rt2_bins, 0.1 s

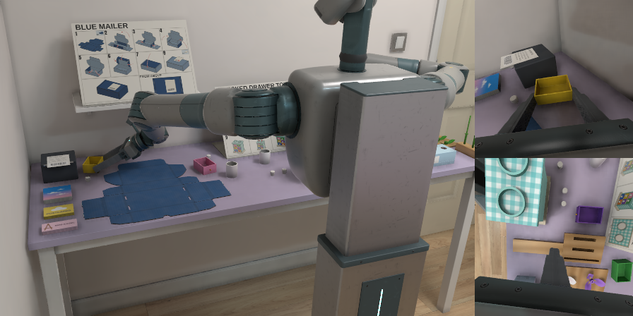R 569 -324 158, 0 0 -100, 100 -2 0, 0. L 792 591 26, 26 83 -50, 95 -30 0, 82. Base. Camera -929 627 762, 87 -30 -39, -32 -95 1

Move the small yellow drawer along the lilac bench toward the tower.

0 128 128 128 128 128 128 255 118 121 129 128 128 128 98 128 128 128
